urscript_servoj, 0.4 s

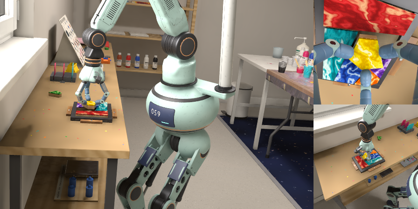R joints 14 20 124 5 27 37, 364 -96 44, 1 0 -100, 57 -82 1, 40, tips 0 -27 133, 24 15 133, -25 14 132. Torso joints 233. Base. Camera 1357 1045 499, -74 -61 -28, -65 75 10
servoj([0.2421, 0.3423, 2.1555, 0.0897, 0.4731, 0.6474])
rq_move(183)
set_thumb([0.000, -0.027, 0.133])
set_index([0.024, 0.015, 0.133])
set_middle([-0.025, 0.014, 0.132])
set_torso([0.233])
set_base([0.000, 0.000, 0.0000])

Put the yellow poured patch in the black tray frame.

servoj([0.2418, 0.3506, 2.1551, 0.0910, 0.4656, 0.6462])
rq_move(210)
set_thumb([0.000, -0.025, 0.132])
set_index([0.022, 0.012, 0.131])
set_middle([-0.022, 0.013, 0.131])
